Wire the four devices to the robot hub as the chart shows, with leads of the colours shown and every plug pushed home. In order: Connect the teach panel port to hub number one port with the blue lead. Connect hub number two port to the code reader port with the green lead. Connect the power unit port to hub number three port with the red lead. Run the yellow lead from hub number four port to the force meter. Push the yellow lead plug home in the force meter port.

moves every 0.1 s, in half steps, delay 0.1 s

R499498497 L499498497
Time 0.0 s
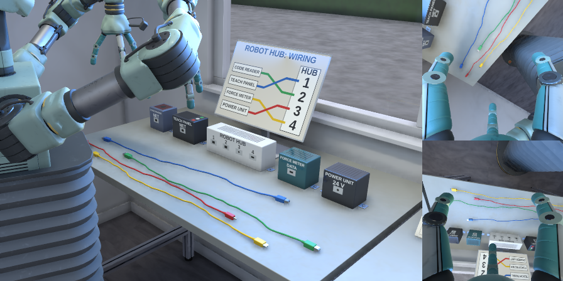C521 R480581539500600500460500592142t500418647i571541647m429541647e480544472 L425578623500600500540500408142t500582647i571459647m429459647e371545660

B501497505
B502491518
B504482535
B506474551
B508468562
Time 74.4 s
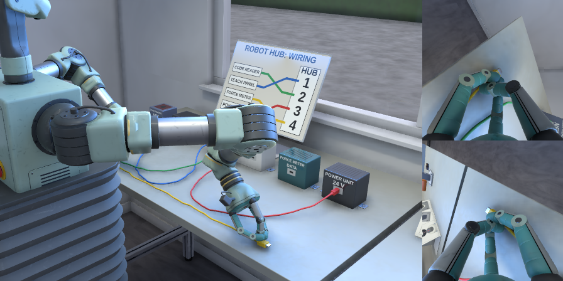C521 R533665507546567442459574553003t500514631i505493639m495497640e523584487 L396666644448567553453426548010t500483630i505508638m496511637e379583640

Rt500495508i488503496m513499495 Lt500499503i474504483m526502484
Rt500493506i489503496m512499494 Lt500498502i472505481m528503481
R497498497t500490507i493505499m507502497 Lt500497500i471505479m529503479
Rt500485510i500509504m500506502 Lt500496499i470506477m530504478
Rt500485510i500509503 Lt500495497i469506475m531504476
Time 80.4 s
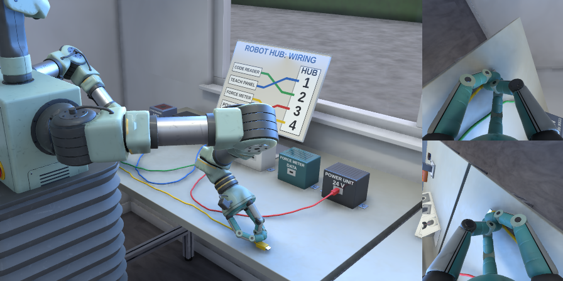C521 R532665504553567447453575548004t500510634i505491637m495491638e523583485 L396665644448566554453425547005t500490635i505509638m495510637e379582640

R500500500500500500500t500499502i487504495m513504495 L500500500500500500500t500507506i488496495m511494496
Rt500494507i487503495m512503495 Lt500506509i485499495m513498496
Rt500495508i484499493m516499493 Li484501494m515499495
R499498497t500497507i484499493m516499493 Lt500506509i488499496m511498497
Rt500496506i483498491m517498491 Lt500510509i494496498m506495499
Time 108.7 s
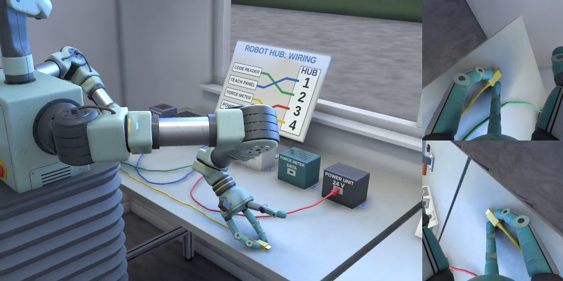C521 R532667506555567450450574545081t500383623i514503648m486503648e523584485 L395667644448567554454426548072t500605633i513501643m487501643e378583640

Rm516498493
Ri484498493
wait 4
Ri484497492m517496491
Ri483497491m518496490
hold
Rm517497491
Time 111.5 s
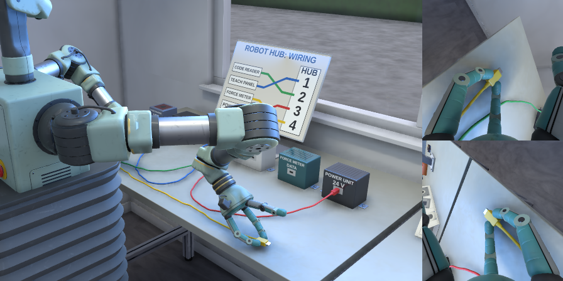C521 R531665506555567450450574545080t500383622i514500647m487500645e523582485 L396664644449567554454426548072t500605633i513501643m487501643e378581640

R503406545499484502500 L542360492500510500500
R512404555499474502500 L555354493500520500500
R521410565499468502500 L572358493500528500500
R528418572499464502500 L585368494498534499500
R532430580499462502500 L602382495498536499500
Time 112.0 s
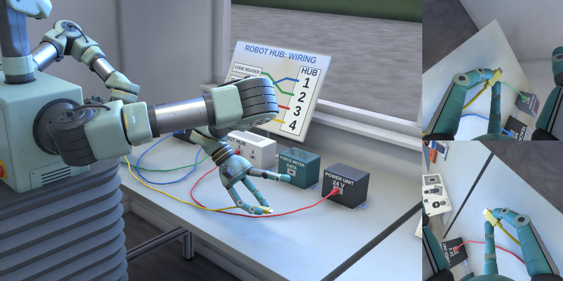C521 R533646516561568458444574537080t500383622i514500647m487500645e521567487 L406635643455567558458426553072t500605633i513501643m487501643e380558636

R536438586499460502500 L615394494498538499500
R538448591499460502500 L628412490500538500500
R539458594499458502500 L635426482500540500500
R535470593499458502500 L642446477500542500500
R532480591501458503500 L647462470498542499500
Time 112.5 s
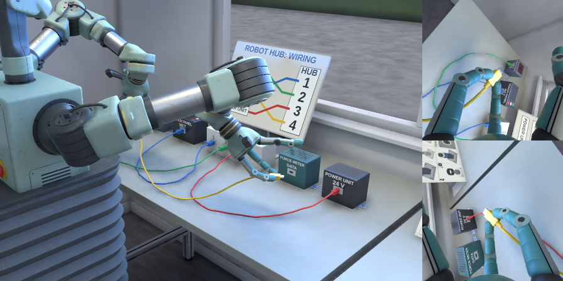C521 R542633536569569477434573518080t500383622i514500647m487500645e519559490 L433613641473568568475427564072t500605633i513501643m487501643e390543626

R525492586499458502500 L649480464499542497500
R522502583500456500500 L647496459499542497500
R517514574500456500500 L645516454498544499500
R512520570499456502500 L640530450498544499500
R507528561499456502500 L636544444498544499500
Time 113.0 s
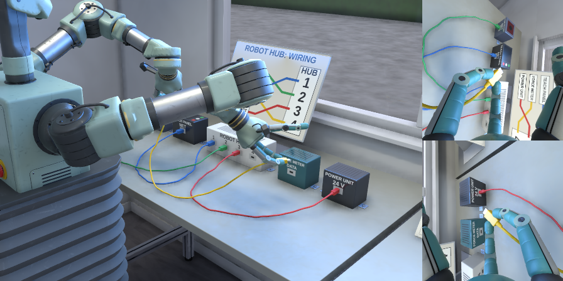C521 R548632557572570500431572494080t500383622i514500647m487500645e519562494 L467609633496569572497428569072t500605633i513501643m487501643e408544616

R503534555499456502500 L629556441499544497500
R502540548499458502500e509536495 L623570438497546497500
R501542544499458502500 L616580440496548498500
R498544540498458499500 L608592443498550499500
R499548534498456499500 L598602446498552499500
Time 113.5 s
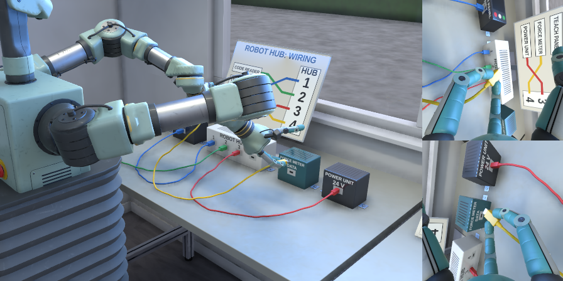C521 R550641570567571522435570471080t500383622i514500647m487500645e521569493 L497622620520571568521429567072t500605633i513501643m487501643e424558607

R500546530498456499500 L589610452498554499500
R506546526499460502500 L578612463496554498500
R508542527499466502500 L563604478498546499500
R513540527500476500500 L550594490498536499500
R517532531500486500500 L541576506498522499500
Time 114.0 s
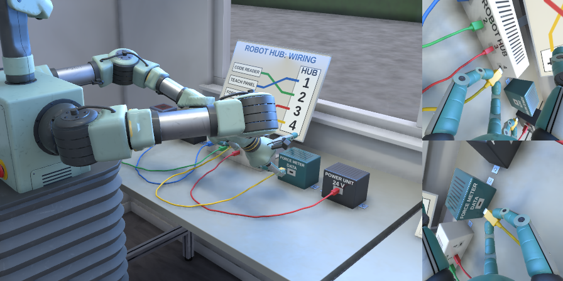C521 R551652578556572540447569451080t500383622i514500647m487500645e522578490 L519646610544572554546431555072t500605633i513501643m487501643e431579604

R520524530 L534560516
R518512525 L526536521
R513504516 L516518518
R506498507
Re497500512 L498498504
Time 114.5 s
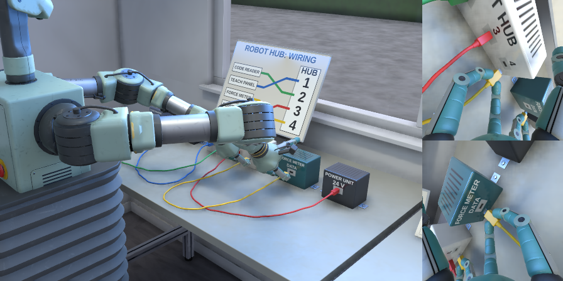C521 R556657584554572544450569447080t500383622i514500647m487500645e522583494 L527658612548573549551431551072t500605633i513501643m487501643e433592600

L496496500501500498500
hold
hold
hold
hold
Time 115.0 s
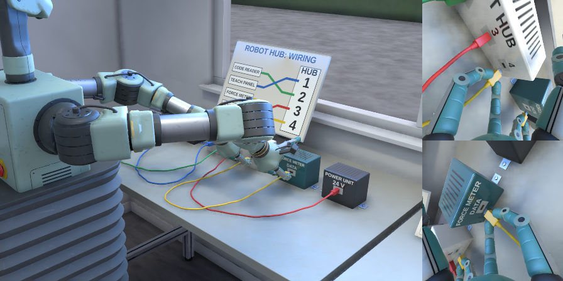C521 R556657584554572544450569448080t500383622i514500647m487500645e522583495 L528659613549572549551431551072t500605633i513501643m487501643e434592600

hold
R494498500
L494496500
hold
L496496500
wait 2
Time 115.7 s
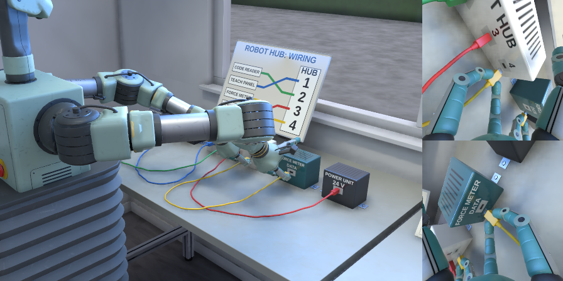C521 R556658584554572544450569448080t500383622i514500647m487500645e522583495 L527658613549572549551430551072t500605633i513501643m487501643e433592600

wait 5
R501496503497500501500 L498496504499500502500
R505498509497500503500 L501496507497500503500
R508498512497500503500 L504496510
R507498509 L505496509
R507496509 L505496509
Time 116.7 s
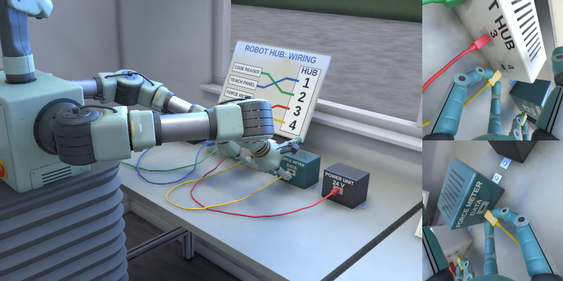C521 R557658585553574543449567447080t500383622i514500647m487500645e521583497 L528658614548573548552432552072t500605633i513501643m487501643e434593600

R505496509 L506496507
R507496509 L505496509
R507496509500500500500 L505496509
L503496508
hold
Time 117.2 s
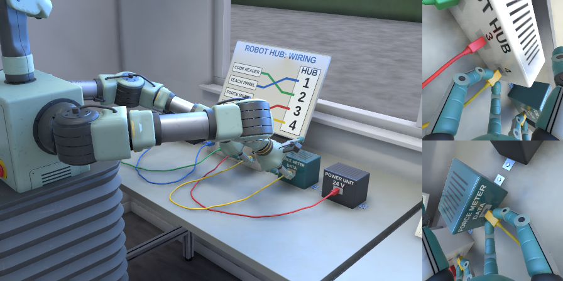C521 R559658587552574542449567446080t500383622i515500647m487500645e521583499 L530658616548573548552432552071t500605633i513500643m487501643e435594598

L501498507
hold
hold
R504496506 L501498507
R507496509 L504498510
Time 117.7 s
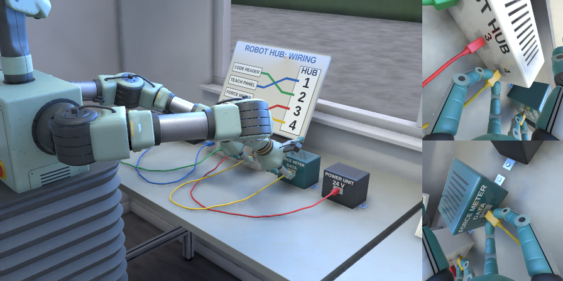C521 R559658587552574542448567446080t500383622i515501647m488501645e521584499 L530658616548574548552432552071t500605633i513500643m487500643e435594597

R509496510 L505498513
R512496514 L508498516
R512496514 L508498516
R514496514 L510498517
R507498509
